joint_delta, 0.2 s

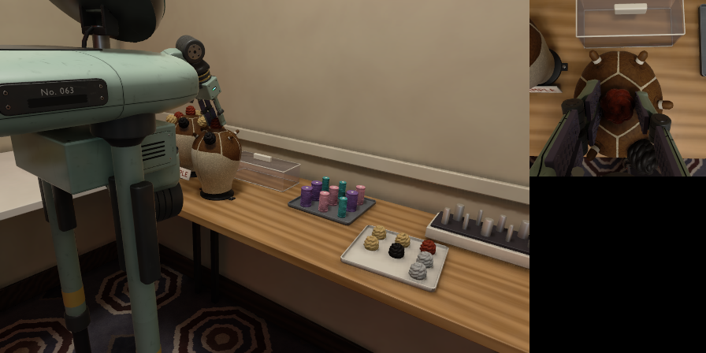R joints -84 100 53 101 82 100 157, 679 243 269, 44 1 -90, 2 -100 -1, 37. Torso joints 579. Base. Camera -214 -633 518, 75 56 -34, 61 -79 3

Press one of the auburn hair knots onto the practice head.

R501501498494494503500512 B500500500
